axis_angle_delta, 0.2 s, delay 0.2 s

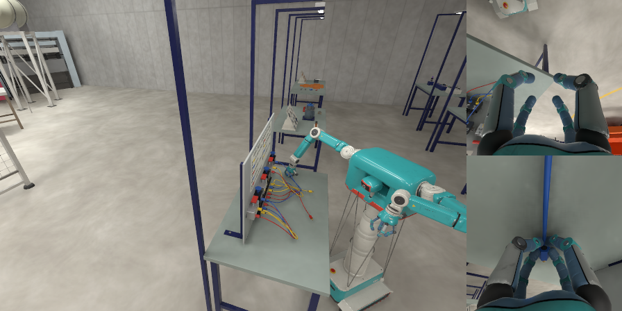R 218 -708 14, 1 -24 -97, 69 -70 18, 13, tips 0 -9 122, 9 0 123, 0 17 122, -18 0 122. L 378 267 319, 20 -5 -98, -54 83 -15, 44, tips 0 28 123, 29 0 123, 0 -29 123, -29 0 123. Base. Camera 1360 758 1230, -32 -81 -48, -92 38 -2

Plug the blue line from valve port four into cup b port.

right position: -0.1 0.0 3.2; rotation: -0.50 0.72 0.47 0.1; gripper: 0.0; thumb: 0.0 1.2 -0.7; index: -1.7 0.0 -1.1; middle: 0.0 -1.6 -0.8; ring: 1.6 0.0 -0.8
left position: 0.0 0.0 0.0; gripper: 4.4; thumb: 0.0 0.0 0.0; index: 0.0 0.0 0.0; middle: 0.0 0.0 0.0; ring: 0.0 0.0 0.0
base: 0.0 0.0 0.0
